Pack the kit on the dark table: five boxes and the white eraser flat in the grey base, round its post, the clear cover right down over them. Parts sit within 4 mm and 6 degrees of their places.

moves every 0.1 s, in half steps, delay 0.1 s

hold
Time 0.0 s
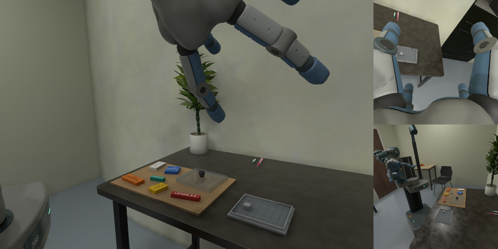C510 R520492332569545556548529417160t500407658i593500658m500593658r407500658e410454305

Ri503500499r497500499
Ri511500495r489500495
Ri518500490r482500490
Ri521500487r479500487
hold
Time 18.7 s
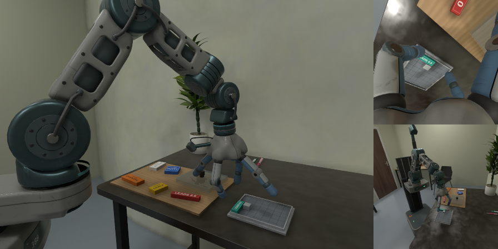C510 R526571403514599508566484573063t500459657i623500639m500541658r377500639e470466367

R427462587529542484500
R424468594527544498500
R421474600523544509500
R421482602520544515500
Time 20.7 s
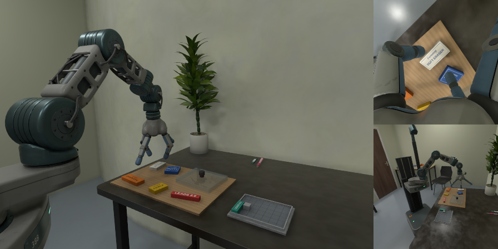C510 R464573482504599510588501453063t500459657i624500638m500541658r376500638e438474416

hold
hold
R502514502492500503500t500504501m500494500
R501530504485498506500
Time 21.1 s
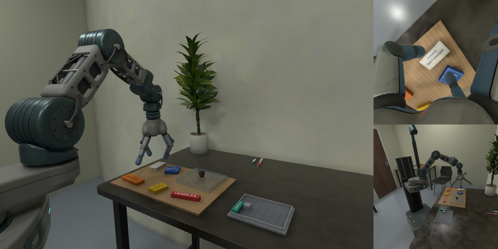C510 R464573482504599509588501453063t500459657i624500638m500541658r376500638e438474416

R501542504485498506500t500504500
R500542502491498505500t500506500m500495500
R500532500495500503500t500504499i499500501m500495499r502500502
R500524500t500503500i500500499m500497500r500500501
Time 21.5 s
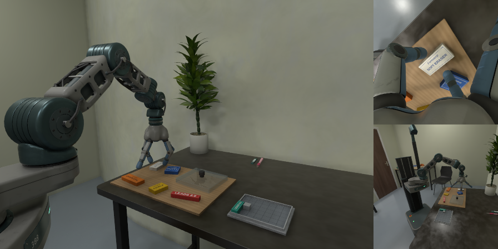C510 R464581482500600500589500454050t500465658i624500638m500535658r376500638e440482422

Rt500503499i499500501m500494498r501500501
Rt500501500i501500499m500499500r499500499
R500500500m500501500
Rm500502501
hold
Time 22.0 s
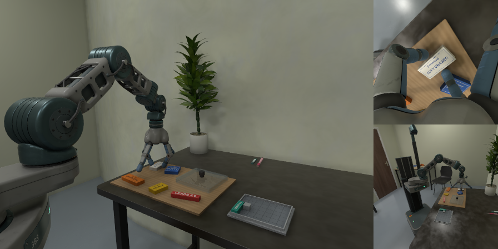C510 R464583482500600500589500453044t500468657i624500638m500531657r376500638e441483424

Rt500504500m500496500
Rm500495500
Rt500504500m500495500
Rt500504500m500495500
Rt500504500m500495500
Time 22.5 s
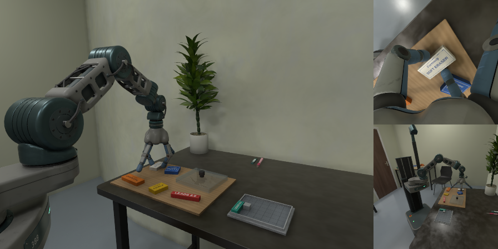C510 R464583482500600500589500453037t500472657i625500638m500528657r376500638e441483424

Rt500502500m500498500
Rt500502499i499500501m500495498r502500502
Rt500505498i495500504m500491496r507500506
R502492498t500505497i493500506
R503480496500498500500t500506497i493500506m500490496r507500506
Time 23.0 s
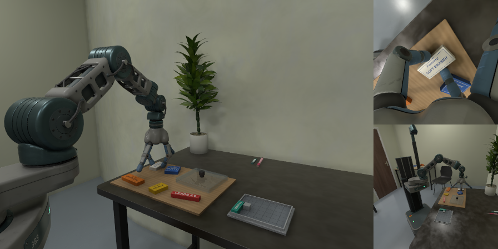C510 R464583482500600500589500453033t500473657i623500639m500526658r377500639e441483424

R510464487505494497500t500506498i493500505r507500505
R520452474511490493500i493500505r507500505
R532444458520484487500i493500505r507500505
R543446441531476480500i493500505r507500505
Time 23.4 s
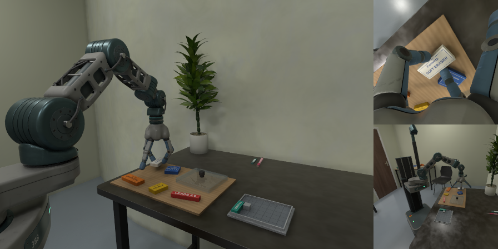C510 R466577480502600503590500457032t500474657i615500646m500525657r386500646e440478419

R553452425530470474500i493500505r507500505
R565458408522464473500i493500504r507500504
R574468401508460475500i493500504e518460398
R579474398495460477500e526476413
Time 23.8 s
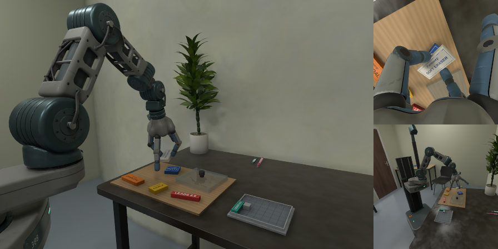C510 R478567466516596525597490476032t500474657i607500651m500525657r394500652e441462397

R581480398487460480500i494500503r504500502
R579486400482460483500i495500503r505500502
R581492398482460483500
R581494396482460483500i497500501r504500502
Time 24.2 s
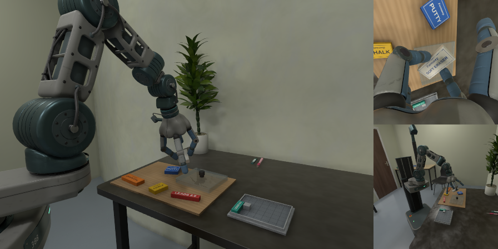C510 R494562444523594525597475506032t500474657i600500655m500525657r399500654e446458381

R581498396480460485500
R581504398480460485500
R583508399480460485500
R581512398480460487500
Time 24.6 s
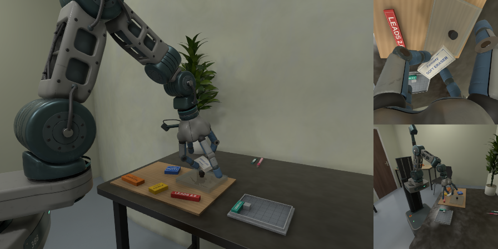C510 R512562423527594520587468537032t500474657i597500656m500525657r402500656e452458370

R581518400479460491500
R578526406478460495500
R571530415477464507500
R561534428475470519500
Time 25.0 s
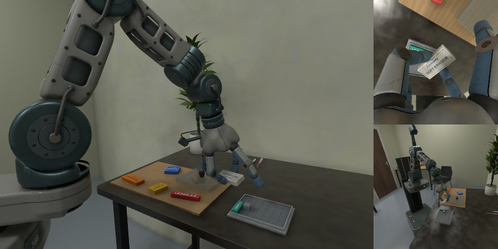C510 R528566402528595514570470565032t500474657i597500656m500525657r403500656e462460362

R550538442478476529500
R538542459481482534500
R524538473488488527500
R512532488494494515500
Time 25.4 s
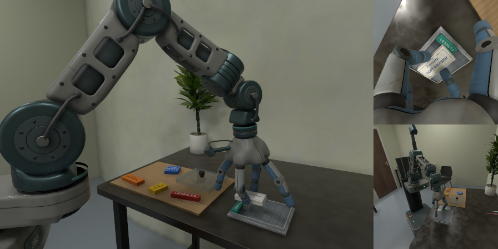C510 R539574389508600502559494580032t500474657i597500656m500525657r403500656e478470362

R505520495497498506500
hold
hold
hold
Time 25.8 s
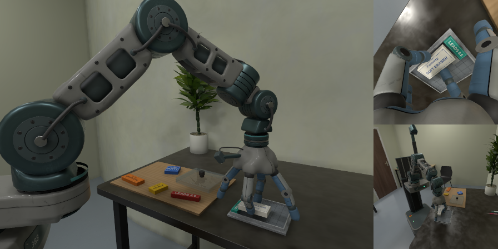C510 R540578387500600499557501582032t500474657i597500656m500525657r403500656e483475363

R500500502
hold
hold
R500504500
R500508500502500502500
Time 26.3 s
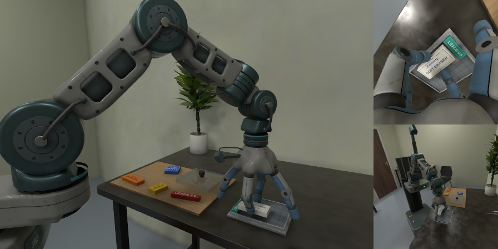C510 R540578387501600499557500582032t500474657i597500656m500525657r403500656e483475363

R500512500
R500512500
R500508502
R499504504
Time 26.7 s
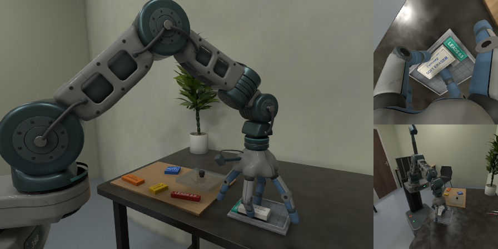C510 R540581387500600500557500582032t500474657i597500656m500525657r403500656e485476363

R500506502
R500510500
R498510500
R496508497
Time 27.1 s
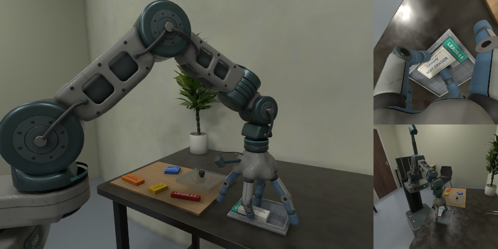C510 R540582387500600500557500582032t500474657i597500656m500525657r403500656e485477364

R496504497
hold
R498502500
hold
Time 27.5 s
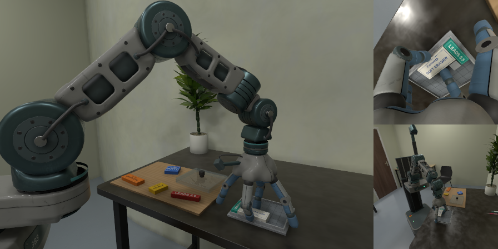C510 R540583387500600500557500582032t500474657i597500656m500525657r403500656e485477364

hold
Rt500504498m500493497
Rt500501499m500498499
Rt500499500m500501500
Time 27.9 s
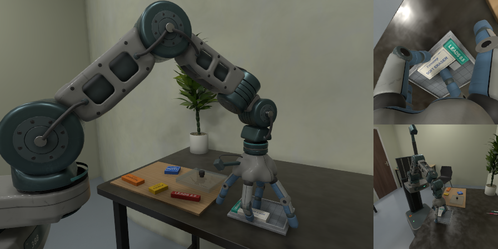C510 R540583387500600500557500582032t500474657i597500656m500526657r403500656e485477364

Rt500496500m500503500
Rt500495501m500505500
Rt500492501i512500493m500507500r487500493
Rt500495501i515500492r485500491
Rt500497500i519500488m500503500r485500491
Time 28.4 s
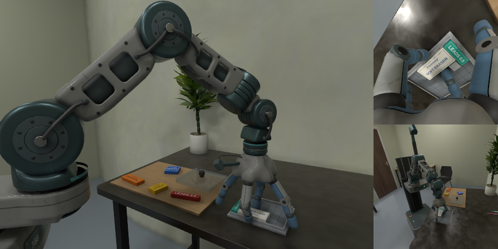C510 R539584387500600500557500582043t500469657i599500655m500531658r401500655e485477364

R500496500i516500489r486500490
R500486502i513500490r488500491
R495474503500498498500i507500494r490500492
R487458508501492492500i505500496
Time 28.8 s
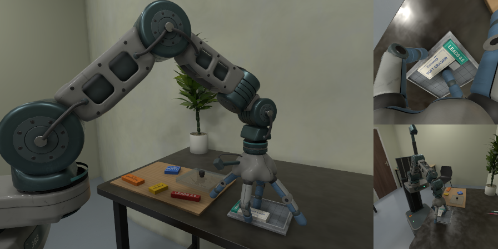C510 R539583387500600500557500582049t500466658i619500642m500534658r383500644e485477364

R476446513504486484500
R461446519510480473500r498500498
R448450525511472463500
R432456535509464465500
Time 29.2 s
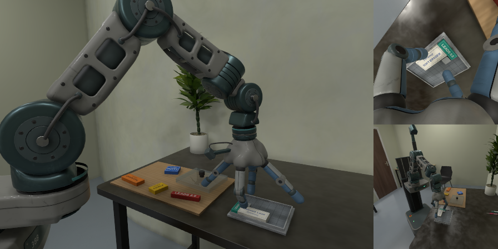C510 R535573390511599504549491587049t500466658i624500638m500534658r377500639e474467361

R421460543504456470500
R412468550499452482500
R406474553493448491500
R403482555490446497500
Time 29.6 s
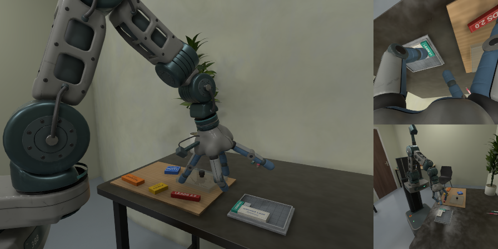C510 R520564399530594514517480596049t500466658i624500638m500534658r376500638e455457357

R403488557490446499500
R403494555490446499500
R405500555490446497500
R407508556491448495500
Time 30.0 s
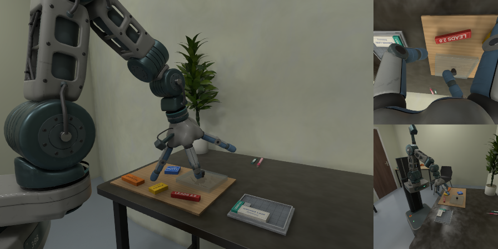C510 R500561411526595519478487597049t500466658i624500638m500534658r376500638e445455356

R410516554493448495500
R416522549492452499500
R427528542490460503500
R445532535484470510500
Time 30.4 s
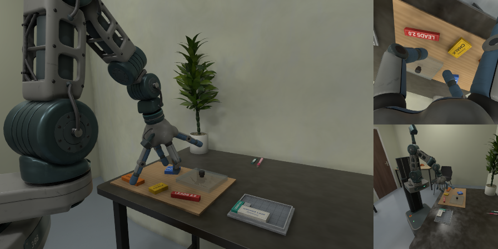C510 R481564422522595522444494583049t500466658i624500638m500534658r376500638e441454360

R462534525480478515500
R482532516479486517500
R491526509482494516500
R497514504489498509500
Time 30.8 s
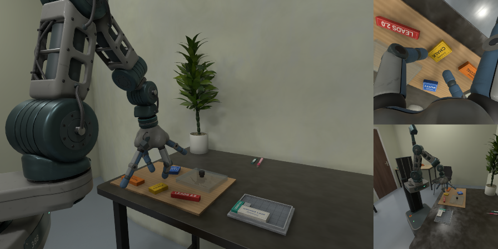C510 R472571427510599512431498572049t500466658i624500638m500534658r376500638e444457372

R500504500
hold
hold
hold
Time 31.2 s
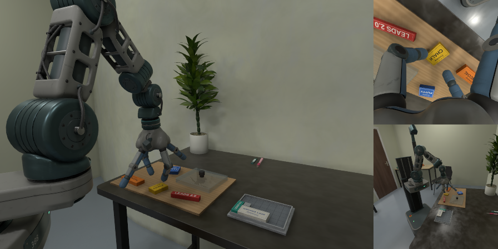C510 R471573428506600507430499571049t500466658i624500638m500534658r376500638e445458376

R502514502495502505500t500503499m500496499r501500501
R503530506488502510500t500506498i497500503m500491497r505500504
R505540509489502509500t500502499i499500500m500497499r500500501
R501542504493502505500t500499501m500502501r499500499
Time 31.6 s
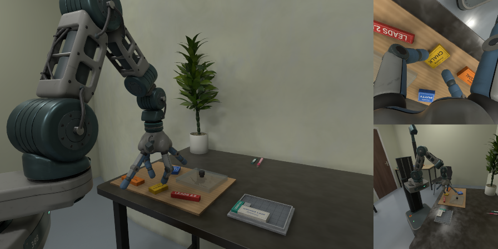C510 R472577428502600502431500572040t500470656i623500639m500529656r378500640e448460380

R500534500
R500524500i501500499m500503501
hold
hold
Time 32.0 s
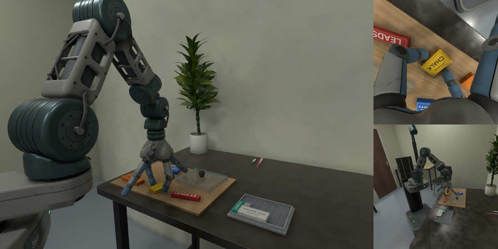C510 R472583429500600500431500573046t500467658i623500639m500532657r376500638e451463386

R500500500
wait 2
Rt500505500m500495500
hold
Rt500506500
